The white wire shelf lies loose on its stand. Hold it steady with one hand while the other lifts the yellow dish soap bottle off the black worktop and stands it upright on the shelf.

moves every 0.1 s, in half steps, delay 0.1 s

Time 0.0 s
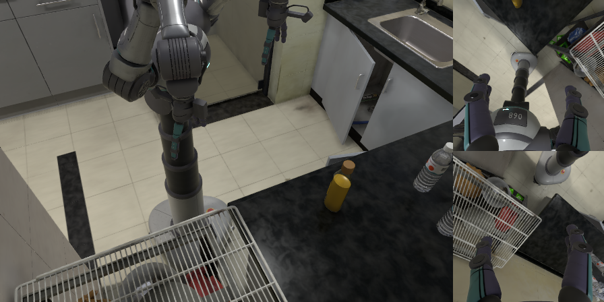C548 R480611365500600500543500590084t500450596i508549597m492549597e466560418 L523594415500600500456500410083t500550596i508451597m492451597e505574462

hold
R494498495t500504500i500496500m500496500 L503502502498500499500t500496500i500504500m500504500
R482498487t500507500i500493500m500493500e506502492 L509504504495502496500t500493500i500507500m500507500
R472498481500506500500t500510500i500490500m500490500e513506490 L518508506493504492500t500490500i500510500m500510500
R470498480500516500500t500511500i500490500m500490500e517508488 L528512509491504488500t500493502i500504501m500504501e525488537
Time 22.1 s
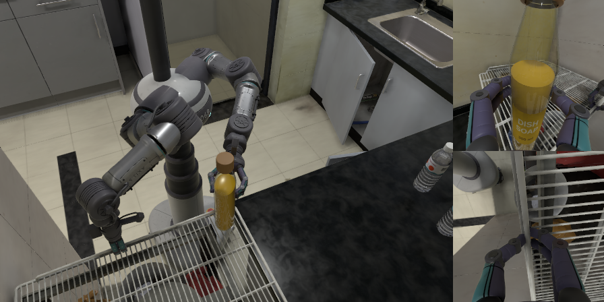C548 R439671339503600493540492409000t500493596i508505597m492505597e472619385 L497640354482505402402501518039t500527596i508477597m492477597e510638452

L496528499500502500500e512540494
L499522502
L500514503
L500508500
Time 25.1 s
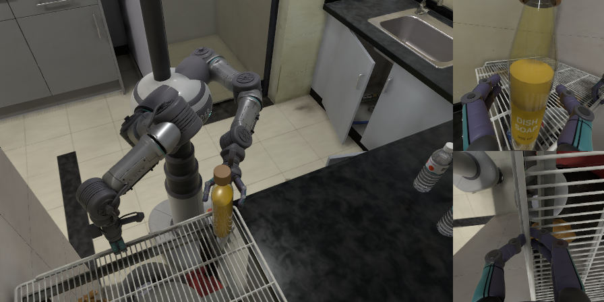C548 R439671339503600493540492409000t500493596i508505597m492505597e472619385 L496647353482505402402500518065t500538596i508462597m492463597e513649450

Rt500504498i500497499m500497499 L504500521
Rt500499500i500501500m500501500 L508498536
L509496547
Rt500499500 L510494560
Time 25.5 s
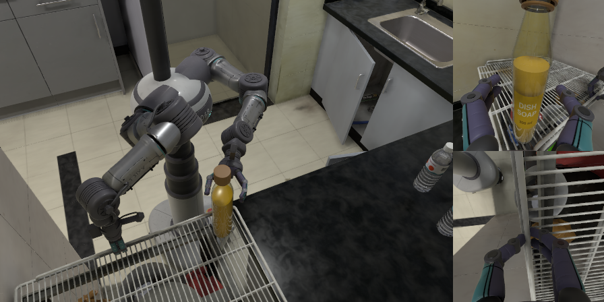C548 R439671339503600493540492409003t500492596i508506597m492506597e472619385 L497647359482505402402500518065t500538596i508462597m492463597e518651454

Ri500501500m500501500 L511492568
Rt500498500i500502500m500502500 L512488567
Rt500495500i500506500m500506500 L511486558
Rt500491500i500509500m500509500 L506488542
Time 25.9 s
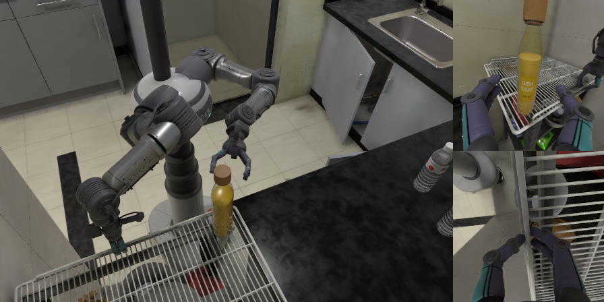C548 R439671339503600493540492409006t500490596i508507597m492508597e472619385 L500645373482505402402500518065t500538596i508462597m492463597e528654464

R500498500t500489500i500512500m500512500 L502492527
R500488500t500489500i500511500m500511500 L502496514e506500509
R499474502t500494500 L502498504e500502500
R499458502t500497500 Le500502500
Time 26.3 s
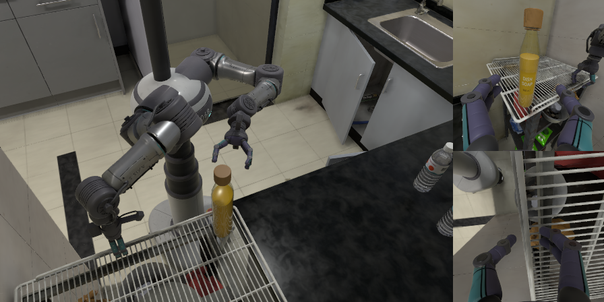C548 R439669339503600493540492409030t500479596i508519597m492519597e472618385 L501644378482505402402500518065t500538596i508462597m492463597e531654469

R500444500
R500436500
R499436502
R499450502
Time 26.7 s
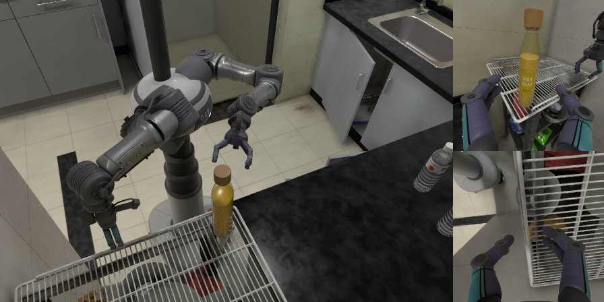C548 R439657339503600493540492409034t500477596i508522597m492522597e470616387 L501644378482505402402500518065t500538596i508462597m492463597e531654469

R500468500
R500484500
hold
hold
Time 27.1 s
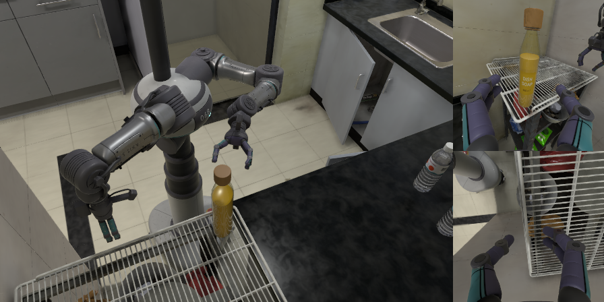C548 R439651339503600493540492409034t500477596i508522597m492522597e468614388 L501644378482505402402500518065t500538596i508462597m492463597e531654469

hold
hold
hold
hold
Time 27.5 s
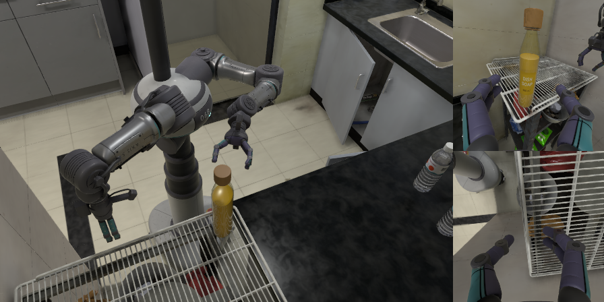C548 R439651339503600493540492409034t500477596i508522597m492522597e468614388 L501644378482505402402500518065t500538596i508462597m492463597e531654469

hold
hold
hold
hold
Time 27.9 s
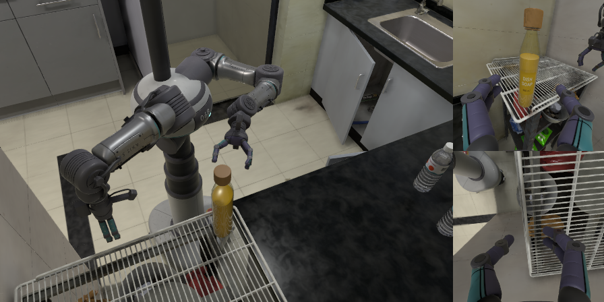C548 R439651339503600493540492409034t500477596i508522597m492522597e468614388 L501644378482505402402500518065t500538596i508462597m492463597e531654469

done
